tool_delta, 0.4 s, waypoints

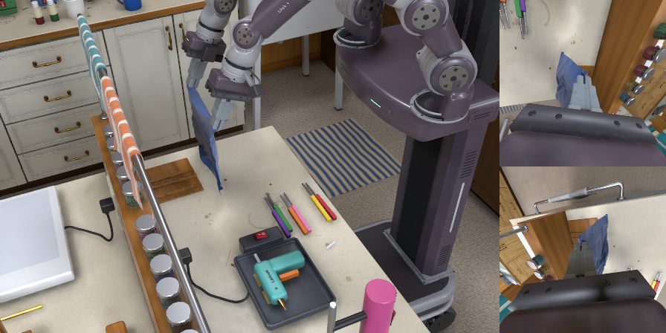R -179 736 1222, -38 91 -16, 84 42 35, 2. L -109 737 1039, -38 91 -16, -85 -41 -34, 2. Base. Camera 1780, -3 64 77, 100 4 0

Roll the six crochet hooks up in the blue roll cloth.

R500477489507500500501 L501522488493501500501 B500500500
